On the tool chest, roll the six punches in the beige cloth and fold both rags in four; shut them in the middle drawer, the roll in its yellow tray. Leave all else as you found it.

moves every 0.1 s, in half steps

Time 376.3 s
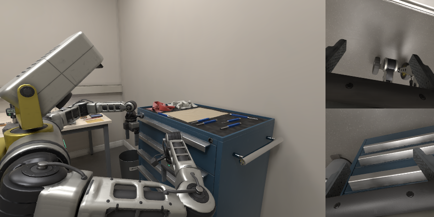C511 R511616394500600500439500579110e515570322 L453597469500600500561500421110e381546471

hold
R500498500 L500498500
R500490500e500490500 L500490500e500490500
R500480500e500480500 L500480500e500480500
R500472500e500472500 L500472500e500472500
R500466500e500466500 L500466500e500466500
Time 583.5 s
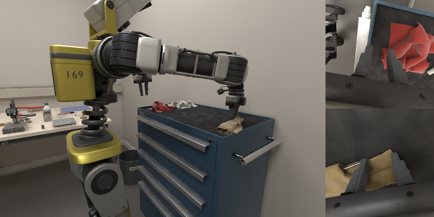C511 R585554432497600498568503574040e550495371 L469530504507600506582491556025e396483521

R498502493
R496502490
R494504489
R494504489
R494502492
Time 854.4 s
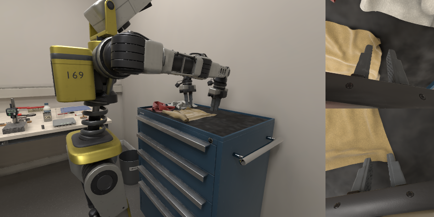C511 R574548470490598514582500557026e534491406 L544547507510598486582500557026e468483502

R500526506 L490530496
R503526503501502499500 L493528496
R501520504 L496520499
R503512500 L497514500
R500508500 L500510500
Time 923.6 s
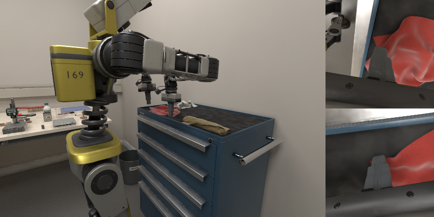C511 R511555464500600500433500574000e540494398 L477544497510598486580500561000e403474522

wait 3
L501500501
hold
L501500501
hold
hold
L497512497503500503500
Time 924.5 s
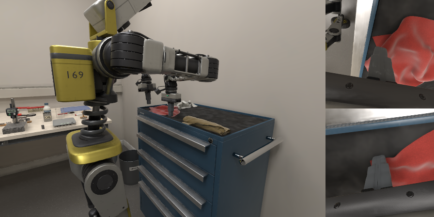C511 R511555464500600500433500574000e540494398 L477544498511598486580500561000e403474522

L496524493507500504500
L496530490509500506500
L494530492507500507500e514514505
L497524494
L501518496
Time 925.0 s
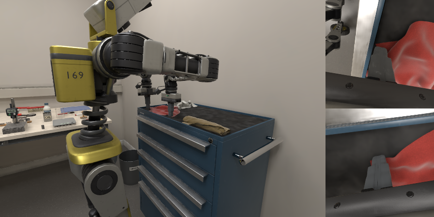C511 R511555464500600500433500574000e540494398 L476551496506599492580500561000e407476523

L504516499
L503516500
L501512499
L501508499
L500508500
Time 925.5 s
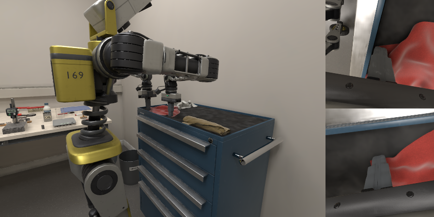C511 R511555464500600500433500574000e540494398 L477554495506599492580500561000e409477523

L499508501
hold
L500502500
hold
hold
L494502509
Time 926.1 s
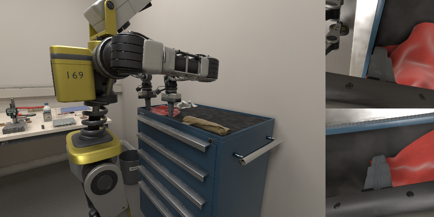C511 R511555464500600500433500574000e540494398 L476555495506599492580500561000e409477523

L489502520
L486502523
L486502523
L486504523
L486504523
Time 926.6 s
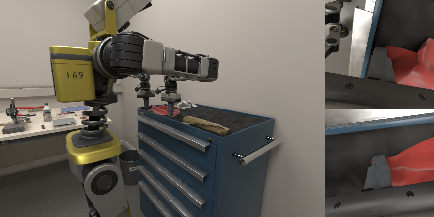C511 R511555464500600500433500574000e540494398 L473555501507599492580500561000e403479522

L491502524
L495502526
L496502524
L498502523
L498502523
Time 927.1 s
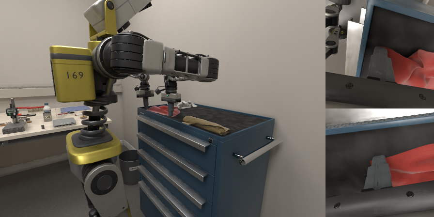C511 R511555464500600500433500574000e540494398 L472555507506599491580500561000e400480522

L499502521
L500502514
L500502506
hold
hold
R500488500500506500500 L500490500
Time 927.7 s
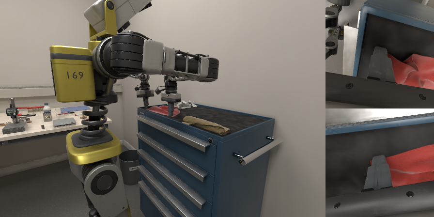C511 R511555464500600500433500574000e540494398 L472555509506599491580500561000e399480522

R500474500500510500500 L500478500
R500466500500512500500 L508472497497496497500
R500468500500512500500 L514474494494494494500
R500480500 L511484497
R500494500 L504494499
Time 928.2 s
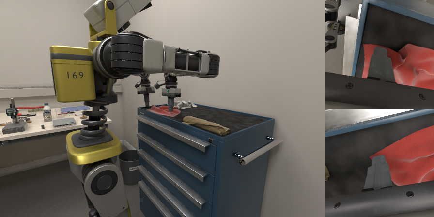C511 R511548464500600500440500580000e540490398 L474549509509599489578500563000e399479522

hold
hold
R500500500
hold
L499502499
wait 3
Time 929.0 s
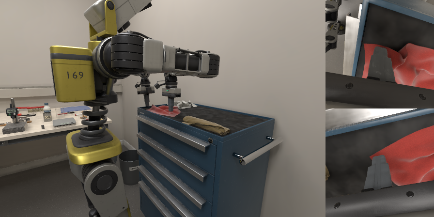C511 R511548464500600500440500580000e540490398 L474549509509599489578500563000e399479522

R501498501500516503526 L507490496497496497526
R503496500500530506500 L514480494494494494500
R503496500500536506500 L513484496
R503496500500538503500 L504494499
R503496500500538503500
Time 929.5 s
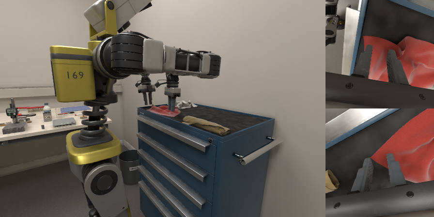C511 R512547464497600501465498594026e541491397 L476546508512598487576500565026e399479522

R503496500500536506500
R503496500500536506500
R504496501501536504500
R503496503501536504500
R503496503501536504500
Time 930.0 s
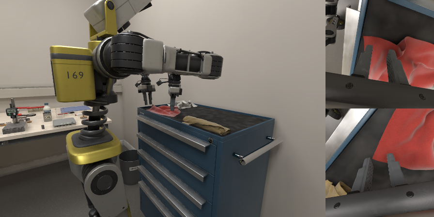C511 R513546464493600503499497600026e542491395 L475546508512598487576500565026e399479522

R504496501501536504500
R503496500500536506500
R503496500500536506500
R504494501500536503500
R504494501500536503500
